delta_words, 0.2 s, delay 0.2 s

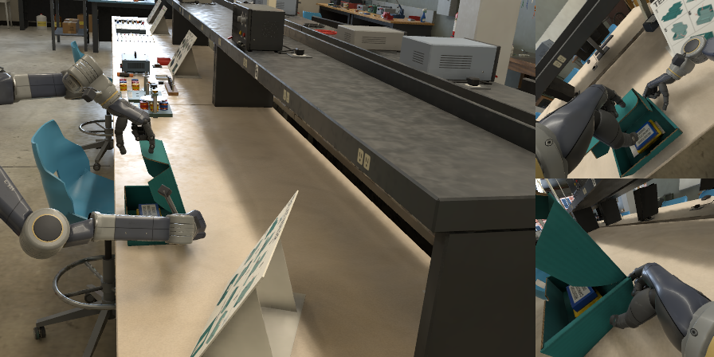R -202 693 1516, -52 57 63, 71 -11 70, 49, tips 15 3 125, 14 91 126, 6 44 74, -10 40 66, -22 39 60. L -315 486 1547, 10 100 2, -99 10 -4, 38, tips 15 -10 124, 15 -83 126, 6 -44 75, -10 -40 66, -21 -39 60. Base. Camera 1623, 2 33 94, 100 -7 0

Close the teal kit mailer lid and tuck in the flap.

R right 0 close 1t500500500i501498499m500500500r500500499l500500500 L right 14 up 10 away 3 tipleft 1 close 1t500500500i500500500m500500500r500499499l500501500
